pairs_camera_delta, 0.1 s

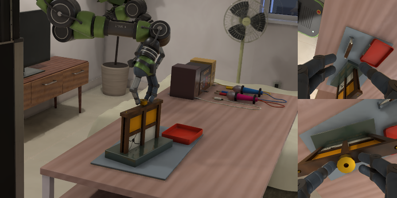R -19 0 1740, -4 95 30, 67 -19 72, 38, tips 0 -28 145, 12 27 147, -12 27 146. L -1 -139 2026, -8 99 8, 99 9 -9, 39, tips 0 29 146, 12 -27 147, -12 -27 147. Base. Camera 700, 6 -96 -28

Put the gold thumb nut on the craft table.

R: position x=+1 y=+0 z=+0 rotation rx=-2.2 ry=+33.0 rz=+9.8 grip=+1 thumb thumb_x=+0 thumb_y=+0 thumb_z=+0 index index_x=+0 index_y=+0 index_z=+0 middle middle_x=+0 middle_y=+0 middle_z=+0 | L: position x=+0 y=+0 z=+0 grip=+1 thumb thumb_x=+0 thumb_y=+1 thumb_z=+0 index index_x=+0 index_y=+0 index_z=+0 middle middle_x=+0 middle_y=+0 middle_z=+0 | base forward=+0 left=+0 turn_left=+0.0
